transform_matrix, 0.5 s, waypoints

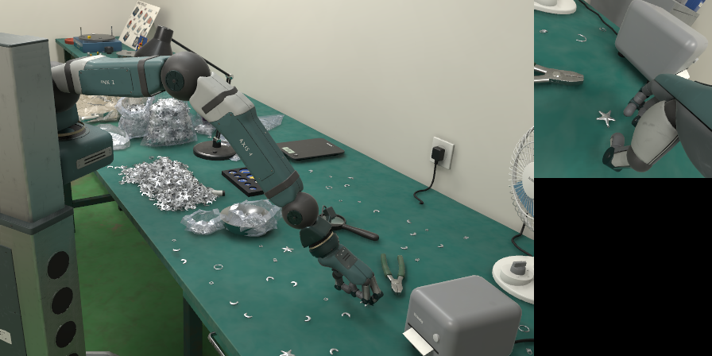R 165 -722 16, 27 -8 -96, -24 -97 1, 18, tips 17 24 106, 17 70 107, 7 44 74. Base. Camera -850 -986 715, 83 40 -39, 45 -89 5
matrix: 0.933 -0.241 0.268 0.165 -0.228 -0.970 -0.081 -0.722 0.279 0.014 -0.960 0.016; gripper: 0.018; thumb: 0.017 0.024 0.106; index: 0.017 0.070 0.107; middle: 0.007 0.044 0.074
base: 0.000 0.000 0.000

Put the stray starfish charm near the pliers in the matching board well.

matrix: 0.995 0.008 0.102 0.180 0.011 -1.000 -0.022 -0.736 0.102 0.023 -0.995 0.010; index: 0.016 0.069 0.108
